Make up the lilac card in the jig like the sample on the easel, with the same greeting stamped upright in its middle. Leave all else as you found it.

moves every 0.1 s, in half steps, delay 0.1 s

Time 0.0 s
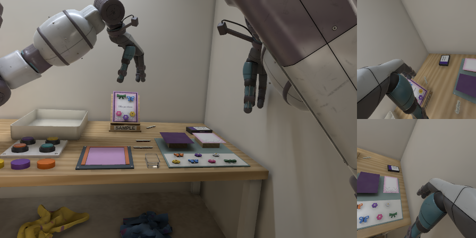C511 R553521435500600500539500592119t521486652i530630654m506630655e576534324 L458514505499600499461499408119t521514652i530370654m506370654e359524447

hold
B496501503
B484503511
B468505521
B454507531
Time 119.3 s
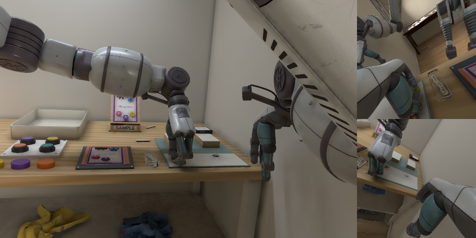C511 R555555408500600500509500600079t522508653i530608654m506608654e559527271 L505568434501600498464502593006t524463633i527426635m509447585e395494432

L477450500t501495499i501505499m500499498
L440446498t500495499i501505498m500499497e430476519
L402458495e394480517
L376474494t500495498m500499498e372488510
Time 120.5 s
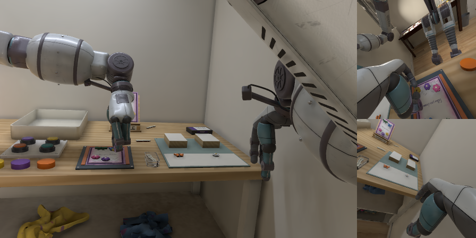C511 R555555408500600501509499600079t522508653i530608654m506608654e559527271 L462561432501600498464502593007t524463634i527427636m509444580e350490432

hold
hold
L500516500
L503532501
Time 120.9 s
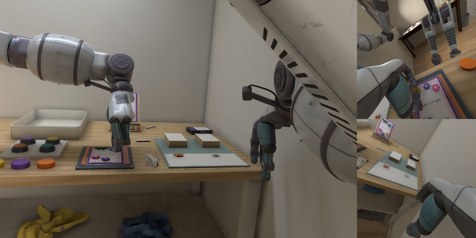C511 R555555408500600500509500600079t522508653i530608654m506608654e559527271 L462561432501600498464502593007t524463634i527427636m509444580e350490432

L503536501
L503524501
L500512500
hold
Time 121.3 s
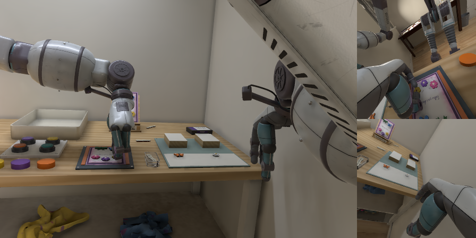C511 R555555408500600500509500600079t522508653i530608654m506608654e559527271 L462567432501600498464502593007t524463633i527427636m509444580e351493431

hold
hold
L500500500
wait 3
Lt501495499i500504498m500500499
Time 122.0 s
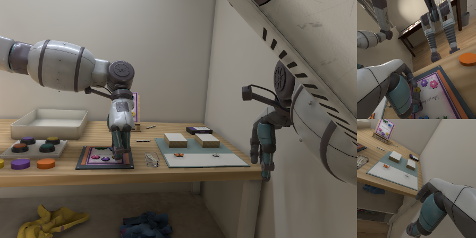C511 R555555408500600500509500600079t522508653i530608654m506608654e559527271 L462567432501600498464502593007t524463633i527427635m509444580e351493431

Lt500498499i500502499
Lt500501500i501500500m500500501
Li500499500m500500501
Lt500501500
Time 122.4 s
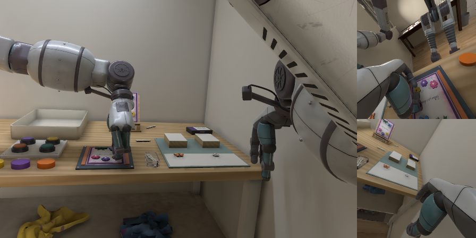C511 R555555408500600500509500600079t522508653i530608654m506608654e559527271 L462567432501600498464502593008t524464633i527426635m509444580e351493431

Lt500502500i499497500m500500501
Lt500504500i499492500m500501506
Lt500505500i499491500m500500507
Lt500503500m500500508
Lt500499500m500500507
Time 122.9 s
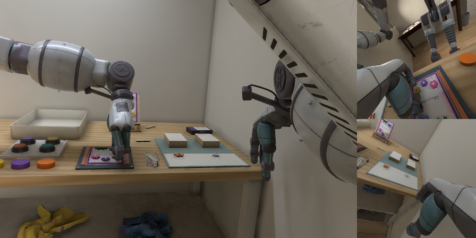C511 R555555408500600500509500600079t522508653i530608654m506608654e559527271 L462567432501600498464502593015t524467633i526419635m509445585e351493431

Lm500501505
L499492504
L496482508m500500501
L490484520m500500501
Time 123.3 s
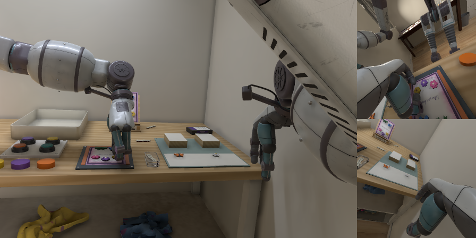C511 R555555408500600500509500600079t522508653i530608654m506608654e559527271 L462567432501600498464502593015t524467633i526417636m509446592e351493431

L486498531
L489510528
L494516513
L499514503
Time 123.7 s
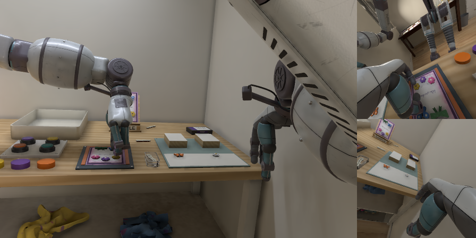C511 R555555408500600500509500600079t522508653i530608654m506608654e559527271 L460565437501600498464503593015t524466633i526417636m509446593e350492431

hold
hold
Li499500501
Li499500502
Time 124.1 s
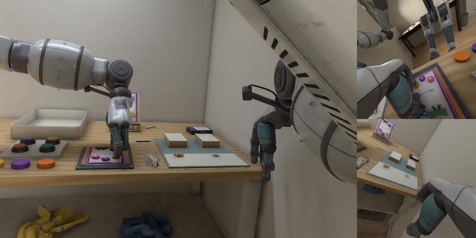C511 R555555407500600501509499600079t522508653i530608654m506608654e559527271 L460566437501600497464503593015t524466633i526417634m509446593e351492431

L499496503
L499468503i499499502e492480507
L489442504502488499500t500504500i499496501e468468505
L463432509502464499500t500507500i499493499e423466492
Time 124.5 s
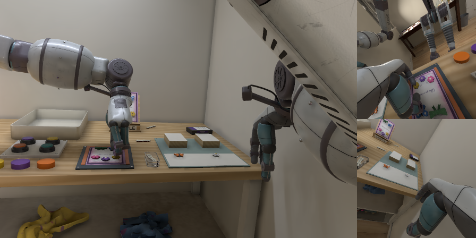C511 R555555408500600500509500600079t522508653i530608654m506608654e559527271 L460564437501600497464503593015t524466633i525417636m509446593e350491431

L436446512500440500500t500510501i499491500e384474474
L423460517500428500500t498510507i498490506e368478459
L422468520500426500500t497508509i498492509e367476450
L422474520500426500500e373472444
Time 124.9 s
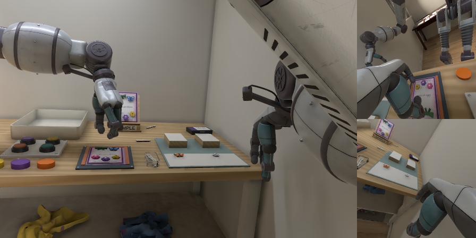C511 R555555408500600501509499600079t522508653i530608654m506608654e559527271 L448552441501600500429501571032t523478638i523405640m509446593e324483425

L423476517500426500500e379470437
L424474519500426500500t499501502e387466435
L423476517499426498500e395464434
L423478517499428498500t502501500
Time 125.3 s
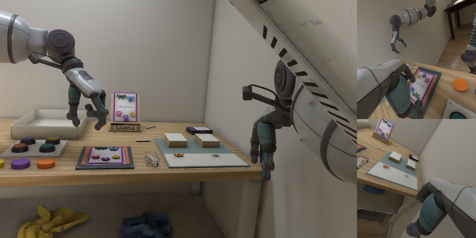C511 R555555408500600501509499600079t522508653i530608654m506608654e559527271 L434547444500600500405500532037t521481643i523402644m509446593e307479416

L433476516500434500500t502501500
L450480514500448500500
L467490508500466500500
L482496504500482500500
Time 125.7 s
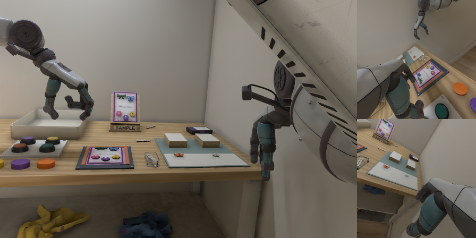C511 R555555408500600501509499600079t522508653i530608654m506608654e559527271 L421543447500600500401500486038t522482643i523402644m509446593e291472404

hold
hold
hold
hold
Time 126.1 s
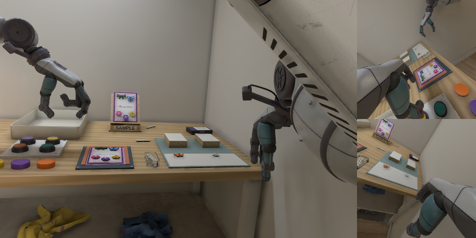C511 R555555408500600500509500600079t522508653i530608654m506608654e559527271 L419542448500600500402500479038t522482643i523402644m509446593e288472402

hold
hold
hold
hold
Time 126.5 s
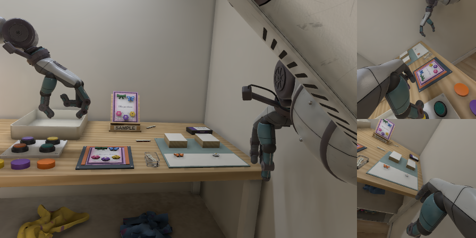C511 R555555408500600500509500600079t522508653i530608654m506608654e559527271 L419542448500600500402500479038t522482643i523402644m509446593e288472402

hold
hold
hold
hold
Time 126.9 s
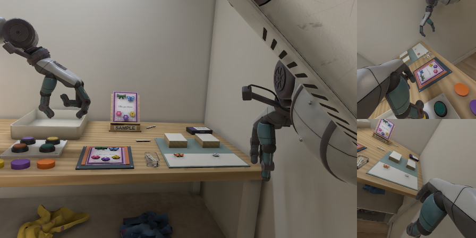C511 R555555408500600500509500600079t522508653i530608654m506608654e559527271 L419542448500600500402500479038t522482643i523402644m509446593e288472402

done
